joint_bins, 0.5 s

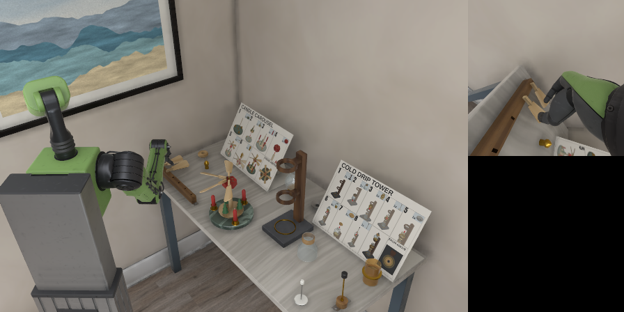R joints 35 -3 67 -54 -46, 713 -145 858, 33 -38 -86, 80 60 4, 13, tips 15 27 124, 15 67 125, 6 43 74, -10 40 65. Torso joints 717. Base. Camera -1039 -594 2052, 83 6 -55, 5 -100 -4

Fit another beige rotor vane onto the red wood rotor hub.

144 122 80 152 122 34 128 128 128 128 128 128 128 128 128 128 128 128 128 128 128 128
